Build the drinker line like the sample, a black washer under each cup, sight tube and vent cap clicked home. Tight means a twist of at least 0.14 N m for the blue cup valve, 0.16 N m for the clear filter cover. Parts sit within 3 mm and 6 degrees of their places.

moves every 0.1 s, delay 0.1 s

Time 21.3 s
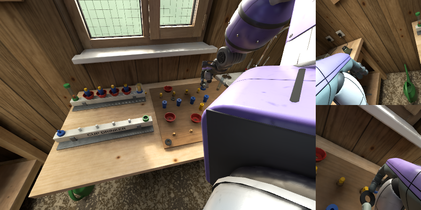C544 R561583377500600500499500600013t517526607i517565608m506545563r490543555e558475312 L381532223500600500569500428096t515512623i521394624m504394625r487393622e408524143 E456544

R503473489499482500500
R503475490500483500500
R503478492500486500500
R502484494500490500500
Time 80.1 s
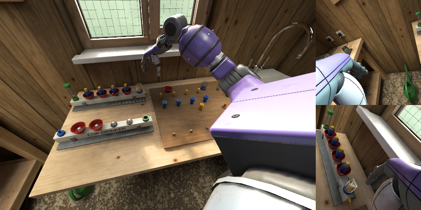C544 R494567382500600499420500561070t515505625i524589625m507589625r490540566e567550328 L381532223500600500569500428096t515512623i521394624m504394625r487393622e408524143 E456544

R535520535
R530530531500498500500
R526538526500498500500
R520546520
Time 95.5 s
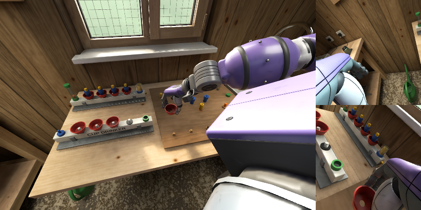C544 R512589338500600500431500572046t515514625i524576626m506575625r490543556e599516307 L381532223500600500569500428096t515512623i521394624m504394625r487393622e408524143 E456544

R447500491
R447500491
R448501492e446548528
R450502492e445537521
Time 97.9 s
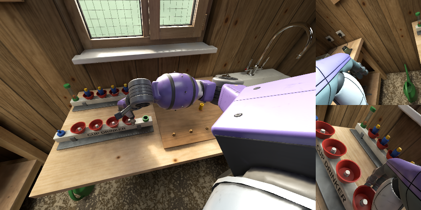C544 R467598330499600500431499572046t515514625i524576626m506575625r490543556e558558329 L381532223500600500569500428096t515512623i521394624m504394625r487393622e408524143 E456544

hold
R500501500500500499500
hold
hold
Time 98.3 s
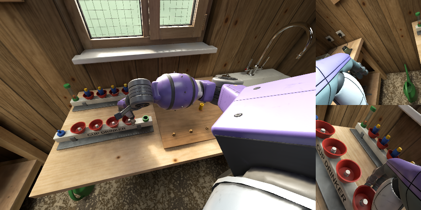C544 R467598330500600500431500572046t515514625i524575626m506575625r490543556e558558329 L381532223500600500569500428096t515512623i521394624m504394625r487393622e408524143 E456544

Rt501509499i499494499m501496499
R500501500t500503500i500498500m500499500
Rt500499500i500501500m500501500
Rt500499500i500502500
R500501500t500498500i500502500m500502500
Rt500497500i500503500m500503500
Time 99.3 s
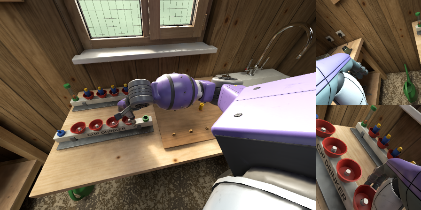C544 R467598330500600500431500572059t515508625i524583626m506582625r490542558e558558329 L381532223500600500569500428096t515512623i521394624m504394625r487393622e408524143 E456544

R504483504500498500500r500499505
R510484508500496500500r500499504
R519489516499493500500
R527495523499489500500r500500501
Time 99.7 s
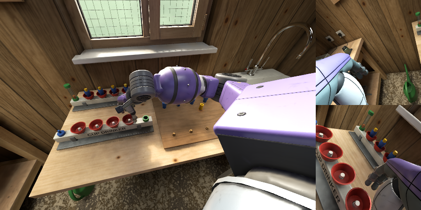C544 R469592332500600501429500570064t514507625i524586626m506586625r490540565e560555329 L381532223500600500569500428096t515512623i521394624m504394625r487393622e408524143 E456544

R535500529500487500500r500500501
R539503532500485500500
R540506532500485500500
R539507532500485500500
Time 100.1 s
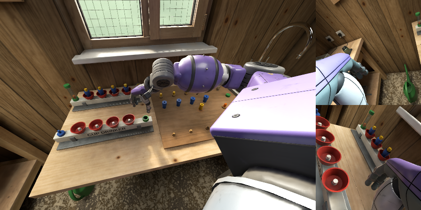C544 R483591343501600500417501555064t514507625i524586626m506586625r490540566e578543325 L381532223500600500569500428096t515512623i521394624m504394625r487393622e408525143 E456544

R539509533500485500500
R539510533500485501500
R534510529500487501500
R528510523500489500500
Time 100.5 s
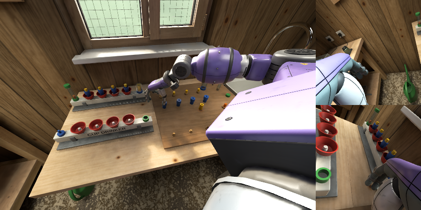C544 R499595357500600500407500536064t514507625i524586626m506586625r490540566e589533319 L381532223500600500569500428096t515512623i521394624m504394625r487393622e408525143 E456544

R518511514500492500500
R510511508
R504507503500498499500
R501502500500499499500
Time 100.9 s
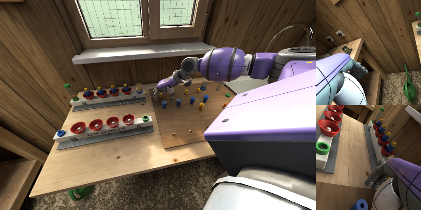C544 R508599365499600500403499525064t514507625i524586626m506586625r490540566e590532318 L381532223500600500569500428096t515512623i521394624m504394625r487393622e408524143 E456544

R500500500
hold
R500501500t501502500i500498500m500497500
R499507500t501508500i500493500m500492500
R499513499t500511500i500489500m500488500
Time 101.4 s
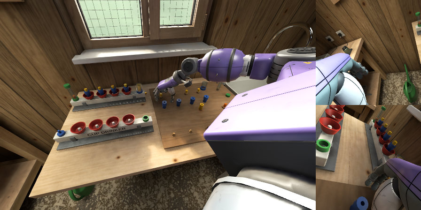C544 R509600365500600500403500524063t515507625i524586626m506586625r490540566e589533318 L381532223500600500569500428096t515512623i521394624m504394625r487393622e408524143 E456544

R500515499t500511500i500489500m500488500
R500513500t500510500i500488500m500488500
R500507500t500510500i500487500m500488500
Rt500510500i500488500m500492500
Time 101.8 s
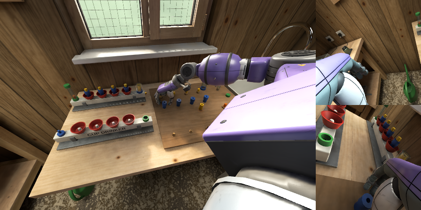C544 R508606365500600500403500524038t515519625i524573626m506572625r490540566e588535319 L381532223500600500569500428096t515512623i521394624m504394625r487393622e408524143 E456544

Rt500510500i500493500m500494500
Rt500502499i499497499m500498499
Rt501507498i499495498m500494498r500500498
Rt501513495i498492497m500492496r500500497
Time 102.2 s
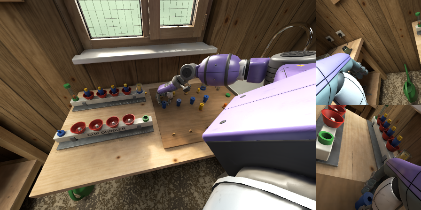C544 R508606365500600500403500524021t515528625i524563626m506564626r490540566e588535319 L381532223500600500569500428096t515512623i521394624m504394625r487393622e408524143 E456544

R500499500t501516495m500492497
R500492500t501517495i499492498m500491497r500500497
R499484499t501516496r500500497
R494478495500498500500
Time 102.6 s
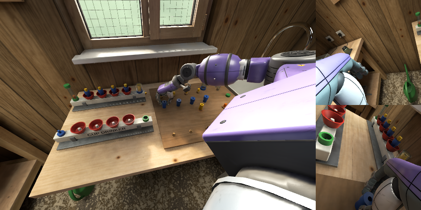C544 R509605365500600500403500524019t516528624i523562625m506563625r490540563e589534319 L381532223500600500569500428096t515512623i521394624m504394625r487393622e408524143 E456544

R486475489500495500500r500500497
R477476481500491500500
R468478474500488500500
R463481470500486500500r500501497
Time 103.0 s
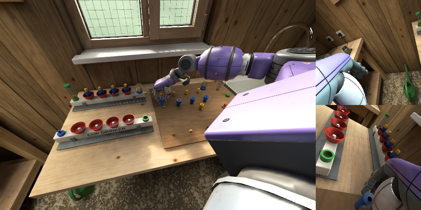C544 R503595360500600500402500517018t516528624i524561625m507562625r490540559e588533319 L381532223500600500569500428096t515512623i521394624m504394625r487393622e408524143 E456544

R462483468499485500500e480515513
R460485466499485500500e475514515
R460486466500485500500r500501499
R461490467500485500500
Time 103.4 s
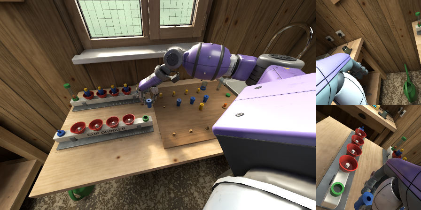C544 R487587346500600500400500496018t515528624i524562625m507561625r490541557e580539324 L381532223500600500569500428096t515512623i521394624m504394625r487393622e408524143 E456544

R461494468500485501500
R466500473499487501500
R475506478499490500500
R485510487500494500500
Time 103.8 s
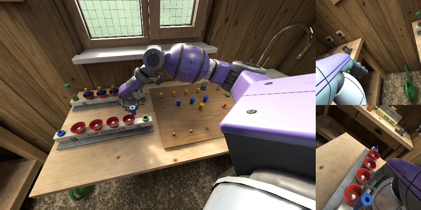C544 R471585333500600500403500475018t515528624i524562626m507561625r490542556e566547330 L381532223500600500569500428096t515512623i521394624m504394625r487393622e408524143 E456544

R493512493
R498509498
hold
hold
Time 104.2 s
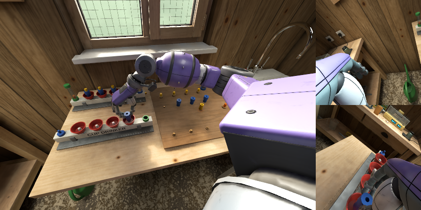C544 R467589329500600500405500469018t515528624i524562626m507561625r490542556e561550331 L381532223500600500569500428096t515512623i521394624m504394625r487393622e408524143 E456544

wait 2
R498500501
hold
R498501501
R499502500
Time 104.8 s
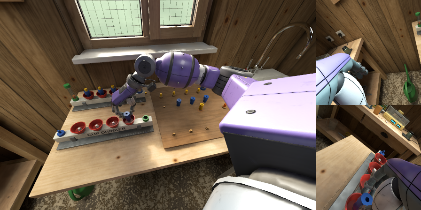C544 R466589330500600500405500470018t515528624i524562626m507561625r490542556e561550331 L381532223500600500569500428096t515512623i521394624m504394625r487393622e408524143 E456544

R500504500
R501505500
R500500500
hold
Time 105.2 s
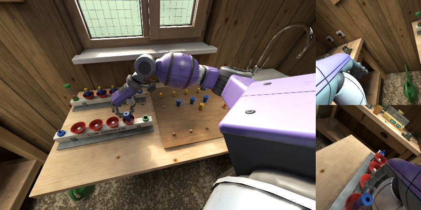C544 R466589330499600500405499470018t515529624i524562625m507561625r490542556e561551331 L381532223500600500569500428096t515512623i521394624m504394625r487393622e408524143 E456544

R500500500
hold
hold
hold
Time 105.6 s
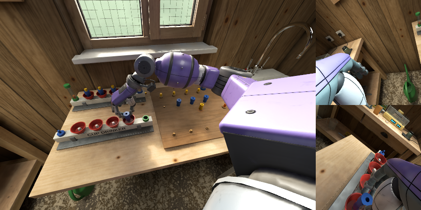C544 R466589330500600500405500470018t515528624i524562625m507561625r490542556e561551331 L381532223500600500569500428096t515512623i521394624m504394625r487393622e408524143 E456544

hold
R500501500
R500502500
hold
R501502500
hold
R500501500
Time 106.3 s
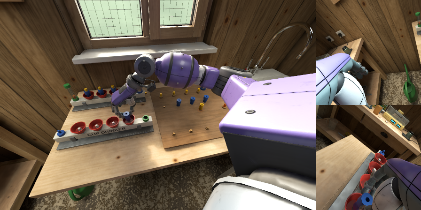C544 R466589330500600500405500470018t515529624i524562625m507561625r490542556e561551331 L381532223500600500569500428096t515512623i521394624m504394625r487393622e408524143 E456544

R500500500
R501500499
R500500499
R498499500
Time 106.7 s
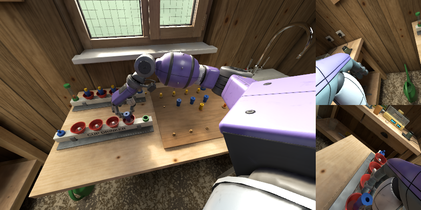C544 R466589329500600500405500470018t515529624i524562625m507561625r490542556e561551331 L381532223500600500569500428096t515512623i521394624m504394625r487393622e408524143 E456544

R498500501
hold
R500502500
hold
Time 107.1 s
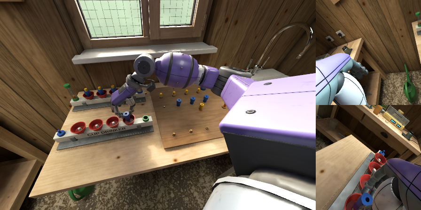C544 R465589330500600500405500470018t515529624i524562625m507561625r490542556e560551331 L381532223500600500569500428096t515512623i521394624m504394625r487393622e408524143 E456544

R500502500
R501502500
R501501500
R500500501
R501501501
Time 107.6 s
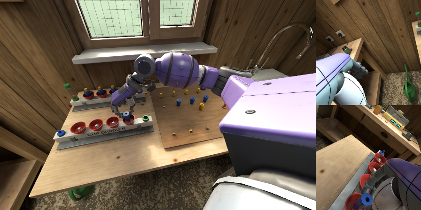C544 R466589330500600500405500470018t515529624i524562625m507561625r490542556e560551331 L381532223500600500569500428096t515512623i521394624m504394625r487393622e408524143 E456544

R502500501t503516496i498491497r500501500
R502499500
hold
R500499500
